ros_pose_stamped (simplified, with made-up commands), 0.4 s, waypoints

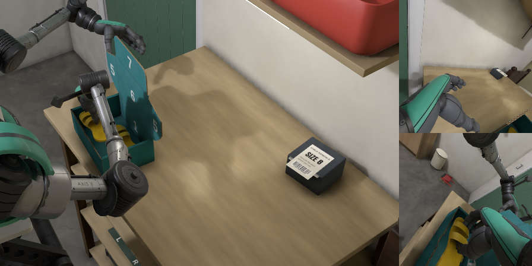R 348 237 918, 13 1 -99, 1 100 1, 40, tips 15 18 124, 21 74 126, 4 73 125, -12 68 122, -27 69 109. L 542 413 956, -7 -86 -50, -100 8 -1, 93, tips 15 7 124, 21 -101 125, 4 -101 126, -13 -101 122, -28 -101 104. Base. Camera -7 -960 1978, 37 63 -68, 86 -51 0
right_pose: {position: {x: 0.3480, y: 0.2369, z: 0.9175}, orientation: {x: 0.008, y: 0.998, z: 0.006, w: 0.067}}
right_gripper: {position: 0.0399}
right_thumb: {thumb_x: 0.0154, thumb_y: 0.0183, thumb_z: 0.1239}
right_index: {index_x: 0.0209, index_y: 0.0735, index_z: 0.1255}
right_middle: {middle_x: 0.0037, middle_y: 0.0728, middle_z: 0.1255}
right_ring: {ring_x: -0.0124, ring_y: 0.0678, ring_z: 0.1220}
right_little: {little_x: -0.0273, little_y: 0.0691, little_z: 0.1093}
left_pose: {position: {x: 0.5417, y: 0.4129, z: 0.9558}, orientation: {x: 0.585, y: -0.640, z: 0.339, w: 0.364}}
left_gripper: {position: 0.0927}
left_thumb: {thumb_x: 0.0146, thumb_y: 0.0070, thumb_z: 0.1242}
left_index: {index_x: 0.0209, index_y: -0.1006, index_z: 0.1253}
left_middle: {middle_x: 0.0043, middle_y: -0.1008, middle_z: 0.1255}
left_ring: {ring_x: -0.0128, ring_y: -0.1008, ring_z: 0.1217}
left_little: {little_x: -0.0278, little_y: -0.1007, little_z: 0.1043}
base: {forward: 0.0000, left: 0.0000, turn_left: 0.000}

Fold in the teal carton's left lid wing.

right_pose: {position: {x: 0.3470, y: 0.2361, z: 0.8898}, orientation: {x: 0.008, y: 0.998, z: 0.007, w: 0.067}}
right_gripper: {position: 0.0254}
right_thumb: {thumb_x: 0.0160, thumb_y: 0.0299, thumb_z: 0.1220}
right_index: {index_x: 0.0207, index_y: 0.0658, index_z: 0.1243}
right_middle: {middle_x: 0.0040, middle_y: 0.0677, middle_z: 0.1240}
right_ring: {ring_x: -0.0124, ring_y: 0.0677, ring_z: 0.1220}
right_little: {little_x: -0.0274, little_y: 0.0694, little_z: 0.1093}
left_gripper: {position: 0.0924}
left_thumb: {thumb_x: 0.0147, thumb_y: 0.0069, thumb_z: 0.1243}
left_index: {index_x: 0.0209, index_y: -0.1007, index_z: 0.1253}
left_middle: {middle_x: 0.0044, middle_y: -0.1010, middle_z: 0.1255}
left_ring: {ring_x: -0.0127, ring_y: -0.1010, ring_z: 0.1217}
left_little: {little_x: -0.0273, little_y: -0.1011, little_z: 0.1039}
base: {forward: 0.0000, left: 0.0001, turn_left: 0.000}
